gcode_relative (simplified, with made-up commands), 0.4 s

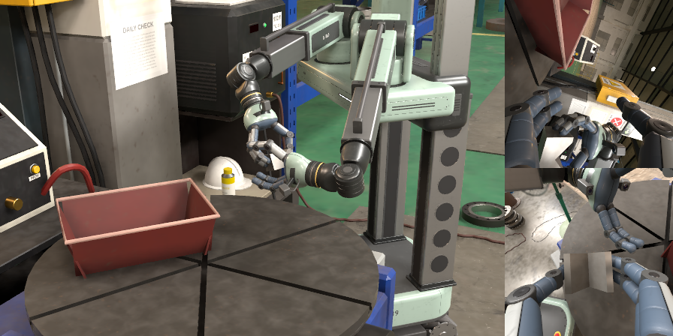R 444 392 176, -20 65 -73, 98 20 -9, 54, tips 0 -36 145, 12 35 147, -12 35 147. L 521 469 197, 67 -74 -1, 22 19 96, 80, tips 0 49 146, 12 -47 147, -12 -47 147. Camera 912 1860 739, -25 -90 -36, -96 27 -2

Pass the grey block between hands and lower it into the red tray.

T1 G91 G1 X46.2 Y-33.9 Z29.4 A21.8 B10.5 C-2.9 S38.8
T2 G91 G1 X-31.9 Y-25.9 Z13.4 A-3.8 B2.0 C-0.2 S80.1
